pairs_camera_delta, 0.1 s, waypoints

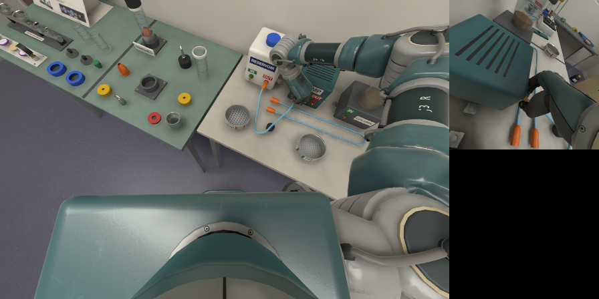R 296 -217 691, 7 24 97, 81 55 -20, 11, tips 12 36 123, 24 62 126, 5 64 125, -10 43 56, -22 42 51. Base. Camera 640, 0 -32 -95

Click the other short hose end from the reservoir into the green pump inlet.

position x=-2 y=+10 z=-1 rotation rx=+1.6 ry=-0.3 rz=-0.6 grip=-11 thumb thumb_x=+12 thumb_y=+51 thumb_z=-37 index index_x=-6 index_y=-34 index_z=-19 middle middle_x=-1 middle_y=-31 middle_z=-18 ring ring_x=+0 ring_y=+0 ring_z=-1 little little_x=+0 little_y=-1 little_z=+0 | base forward=+1 left=+0 turn_left=+0.2
